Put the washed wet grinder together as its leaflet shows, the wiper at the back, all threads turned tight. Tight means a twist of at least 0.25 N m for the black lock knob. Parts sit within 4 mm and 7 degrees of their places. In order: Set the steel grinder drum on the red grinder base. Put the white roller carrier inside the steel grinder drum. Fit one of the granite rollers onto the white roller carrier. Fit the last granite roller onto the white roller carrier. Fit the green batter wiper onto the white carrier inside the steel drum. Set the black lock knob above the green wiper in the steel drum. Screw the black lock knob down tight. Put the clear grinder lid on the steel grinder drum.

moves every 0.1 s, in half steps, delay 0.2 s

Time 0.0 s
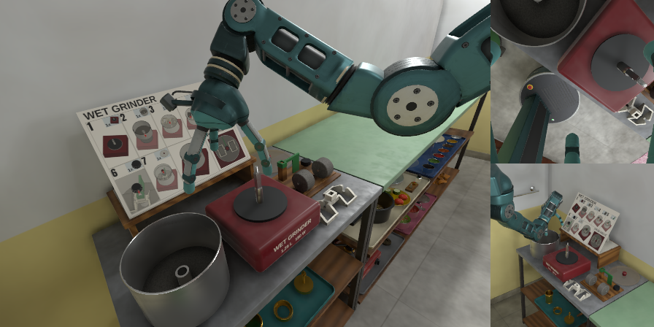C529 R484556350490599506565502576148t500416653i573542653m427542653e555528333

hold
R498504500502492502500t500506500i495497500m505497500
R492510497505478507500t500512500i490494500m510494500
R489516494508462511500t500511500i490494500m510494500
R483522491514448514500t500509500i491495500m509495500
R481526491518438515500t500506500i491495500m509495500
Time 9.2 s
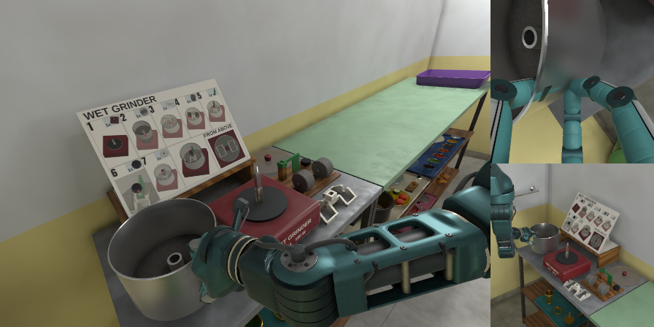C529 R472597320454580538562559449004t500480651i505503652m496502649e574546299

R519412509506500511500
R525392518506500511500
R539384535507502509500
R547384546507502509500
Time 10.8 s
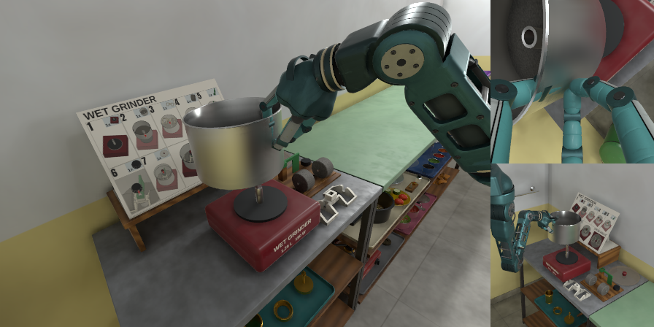C529 R515549357461583539560555442004t500480651i505503652m496502649e596553309

R519494509507502507500
hold
hold
R504482499514500514500
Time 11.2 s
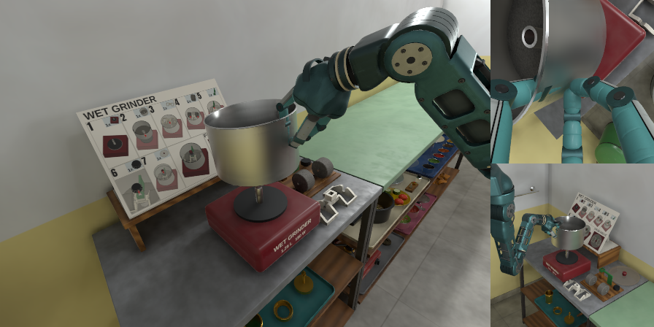C529 R519552361464586537561552440004t500480651i505503652m496502649e598553310

R504482499515500517500
R504484499515500519500
R505484497515500517500
hold
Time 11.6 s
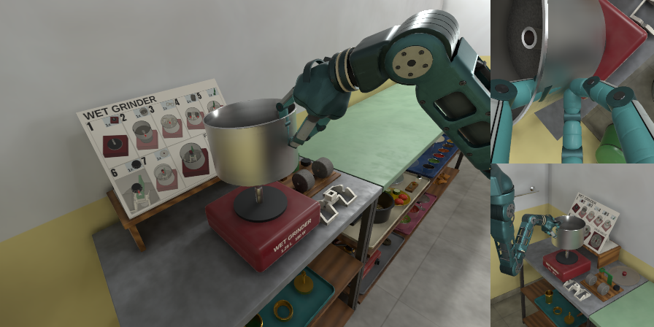C529 R519551361462584539560554441004t500480651i505503652m496502649e600554309

hold
R502482498512502514500
R504482499
R504484499512500514500
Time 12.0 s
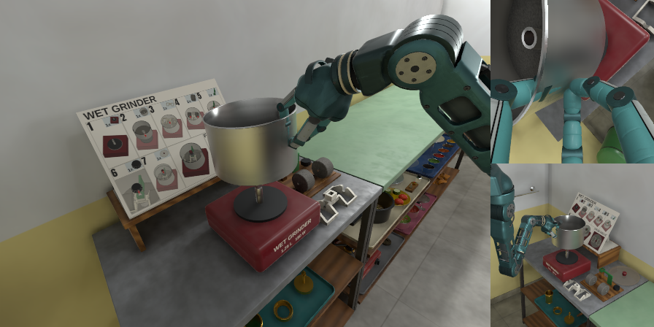C529 R519552361462583540559556442004t500480651i505503652m496502649e601554309

R506496499512500514500
R508508499
R508516499512502514500
R506516499
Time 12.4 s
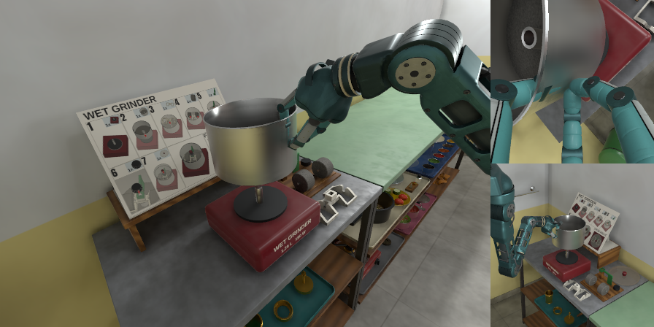C529 R519554361461582541558557442004t500480651i505503652m496502649e603554308

R502514498
R502518498
R505528497
R505538497
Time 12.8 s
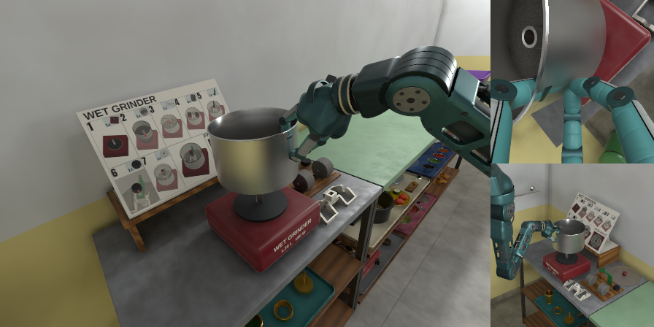C529 R519561361461582541558557441004t500480651i505503652m496502649e607554306

R504548499
R504546501
R506548499
R504544499i463478461
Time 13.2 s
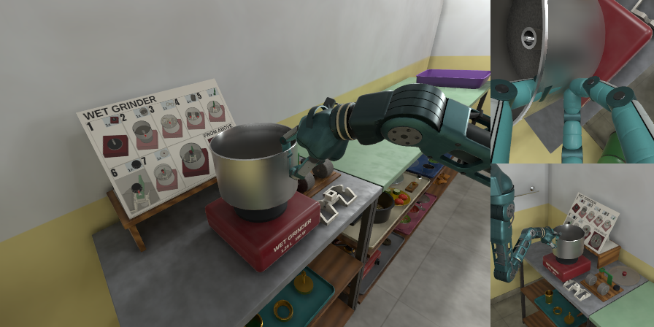C529 R520573361461582541558557441004t500480651i505503652m496502649e612554304

R502532498
R504514501510500512500
R507500497509500510500
R509492495505500507500
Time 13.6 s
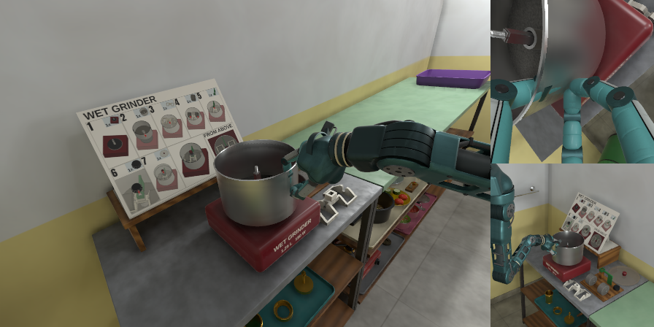C529 R520583361461582541558557442004t500480651i505503652m496502649e614554304

hold
R511492498
hold
hold
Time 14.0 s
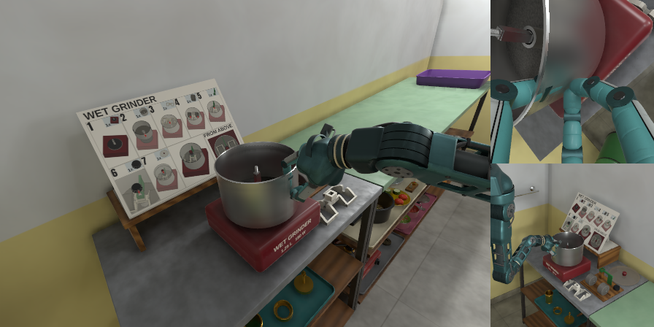C529 R520583360461583540558556441004t500480651i505503652m496502649e614554304

R508500499498500498500t500508494i479488482m515491489
Rt500482500i509505500m490506501
Rt500485498
Rt500483499i509505500m489506502
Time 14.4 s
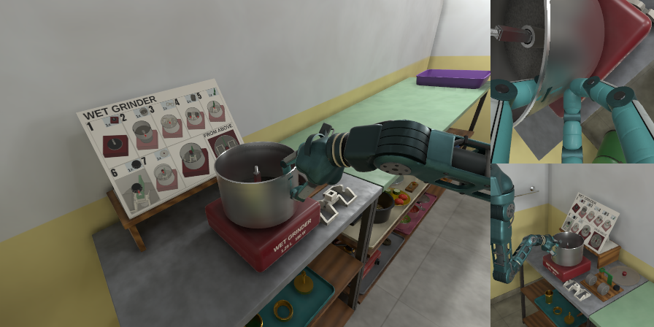C529 R520583361463585538560553440007t500478650i506504651m495503649e612554304

Rt500482501i511506501m487508503
Rt500489503i512507501m486508503
R500504500t500495503i513507501m487507502
Ri510506501
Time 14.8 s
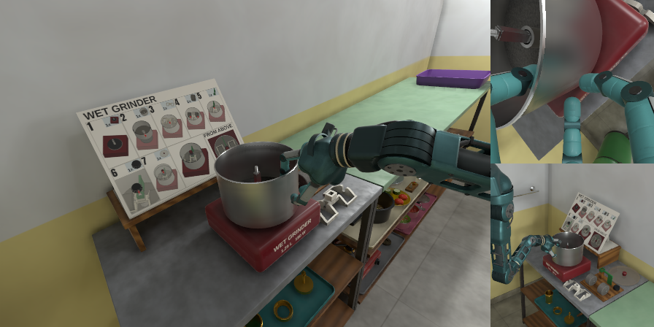C529 R521583360462584540559555441044t500455651i519511652m480512652e614554304

hold
hold
hold
hold
